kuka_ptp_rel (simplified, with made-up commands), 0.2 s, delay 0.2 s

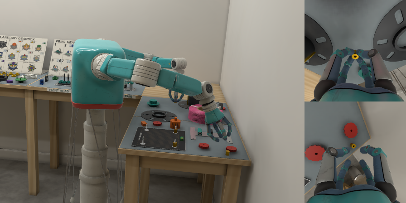R joints 62 91 -75 103 -113 56 -50, 503 -527 942, 44 -23 -87, -7 -97 22, 36, tips 0 -25 123, 25 0 123, 0 25 123, -25 0 123. L joints 71 28 -59 90 -106 99 -32, 463 77 925, 0 0 -100, -21 -98 0, 9, tips 0 12 122, 12 0 123, 0 -11 123, -10 0 123. Torso joints 450. Base. Camera -92 -1798 1471, 21 94 -28, 98 -20 6

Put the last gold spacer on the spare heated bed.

R: PTP_REL {A1 1.38, A2 -4.51, A3 0.31, A4 -9.98, A5 8.56, A6 4.57, A7 -8.63}
R: GRIP(36.5)
L: PTP_REL {A1 0.00, A2 0.01, A3 0.00, A4 0.07, A5 0.00, A6 0.02, A7 0.06}
L: GRIP(0.0)
